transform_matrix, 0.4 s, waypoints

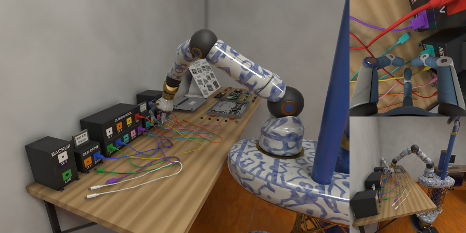R 632 -107 59, 37 6 -93, 58 -79 18, 18, tips 0 -17 133, 15 8 132, -15 9 133. Base. Camera 42 841 494, 43 -83 -34, -89 -45 -4
matrix: 0.725 0.582 0.368 0.632 0.607 -0.793 0.059 -0.107 0.326 0.181 -0.928 0.059; gripper: 0.018; thumb: 0.000 -0.017 0.133; index: 0.015 0.008 0.132; middle: -0.015 0.009 0.133
base: 0.000 0.000 0.000

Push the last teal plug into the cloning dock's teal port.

matrix: 0.731 0.576 0.365 0.632 0.603 -0.796 0.048 -0.097 0.318 0.185 -0.930 0.053
